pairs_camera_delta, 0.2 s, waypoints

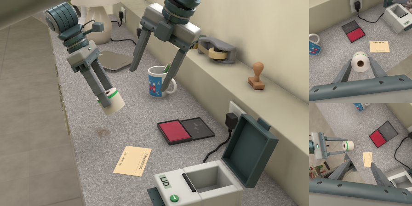R -13 -68 851, -35 74 57, 82 54 -20, 82. L -136 -17 1010, 45 83 32, -10 41 -91, 64. Camera 575, -1 -89 -46

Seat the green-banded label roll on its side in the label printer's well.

R: position x=-9 y=+4 z=+14 rotation rx=+1.5 ry=-3.1 rz=+1.6 | L: position x=+20 y=-3 z=-33 rotation rx=-1.8 ry=+10.4 rz=-7.9 grip=-4
